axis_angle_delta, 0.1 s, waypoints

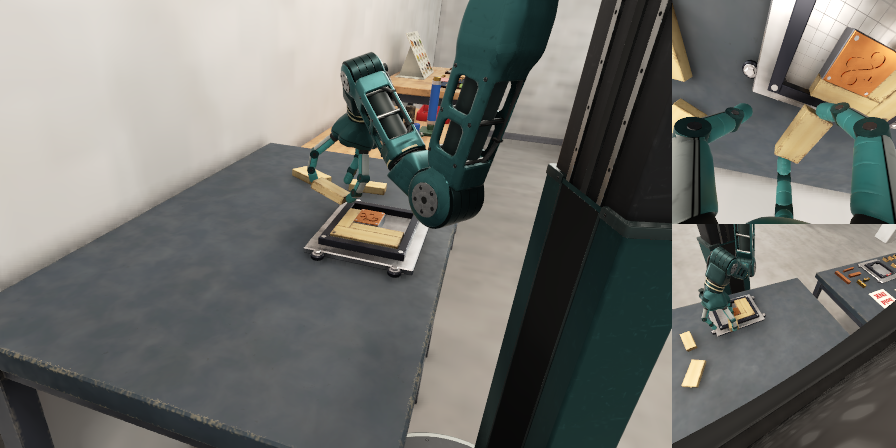R 270 -300 72, 27 -4 -96, 44 89 8, 85, tips 0 -50 153, 44 26 153, -44 25 152. Camera 283 598 411, -1 -90 -44, -100 -1 5

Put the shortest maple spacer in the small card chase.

position: -7.6 -0.3 -1.4; rotation: 0.08 0.86 0.50 18.2; gripper: 6.9; thumb: 0.0 0.0 0.0; index: -0.8 -0.5 -0.1; middle: 0.7 -0.4 -0.1
